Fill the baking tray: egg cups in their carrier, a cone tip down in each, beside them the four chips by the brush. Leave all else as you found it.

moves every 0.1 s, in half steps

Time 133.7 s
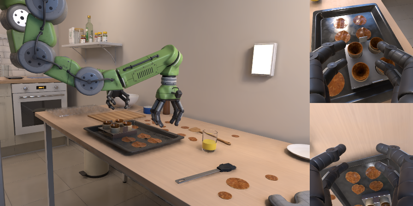C510 R513558476499600500411499455049t519467647i518533646m482533646r482467647e443518454 L453558564537557427411500455051t518534647i518466646m482466646r482534646e379507553

L470478575518500509500e504476531
L463474593524500511500e505472539
L462470602526500512500e505466542
L462472595526500512500e507466543
L469478572520500510500e506474532
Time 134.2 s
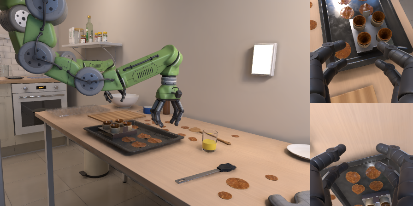C510 R513558476499600500411499455049t519467647i518533646m482533646r482467647e443518454 L444552587531573439411501455051t518534647i518466646m482466646r482534646e379500563

L479486547512500507500
L489492524508500503500
hold
hold
hold
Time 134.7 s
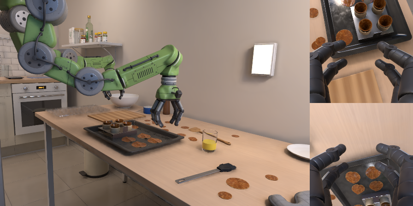C510 R513558476499600500411499455049t519467647i518533646m482533646r482467647e443518454 L442551594528578444411500455051t518534647i518466646m482466646r482534646e380497566

hold
hold
hold
L498498496
hold
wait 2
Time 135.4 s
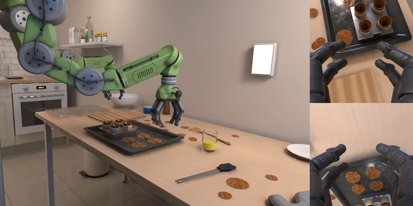C510 R513558476499600500411499455049t519467647i518533646m482533646r482467647e443518454 L442550594528578444411501455051t518534647i518466646m482466646r482534646e380498565

hold
hold
hold
hold
hold
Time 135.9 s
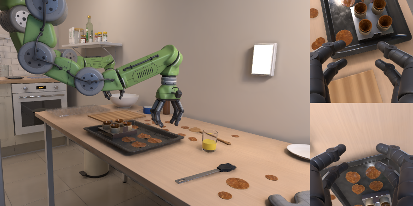C510 R513558476499600500411499455049t519467647i518533646m482533646r482467647e443518454 L442551594528578444411501455051t518534647i518466646m482466646r482534646e380498565

done
